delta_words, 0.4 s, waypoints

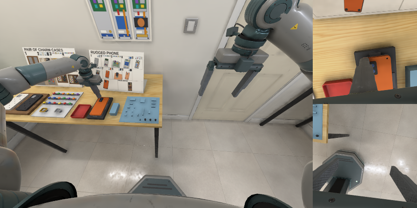R 255 292 321, 0 100 0, 100 0 -5, 128. L -418 531 547, 0 100 0, 100 0 -4, 0. Base. Camera 1380, 0 75 66, 100 0 0

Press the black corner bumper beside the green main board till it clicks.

R right 0 L down 4 tipaway 0 B500500500
